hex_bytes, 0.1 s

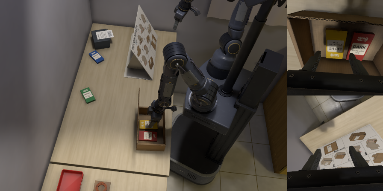R 275 1167 1379, -12 99 6, -48 0 -88, 70. L 119 1414 841, -26 97 0, -2 0 -100, 70. Base. Camera 1485, 5 81 58, 100 -6 0

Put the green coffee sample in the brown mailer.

7FB8018038008008005E37E47B57507F984B7F35D7800800800
